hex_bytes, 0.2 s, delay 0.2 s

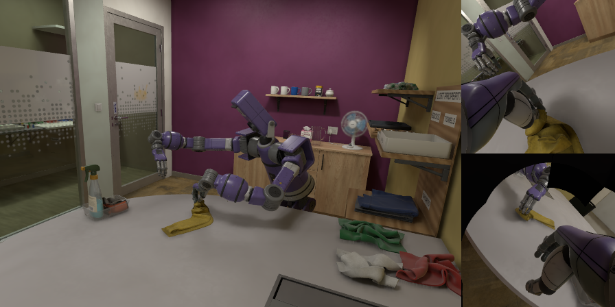R -370 484 1539, 4 100 -8, 44 -9 -89, 46, tips 15 16 125, 21 77 126, 4 78 126, -13 78 122. L -129 561 1329, -10 97 20, 43 23 -87, 0, tips 9 -52 119, 22 -55 125, 3 -61 126, -13 -52 121. Base. Camera 617, 1 22 97, 100 -4 0

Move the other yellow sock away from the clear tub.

80080080080080080084F8008008008008008008008008008008008008048A07D691C8017FFFFF800800800800800800800800800800800800800800800
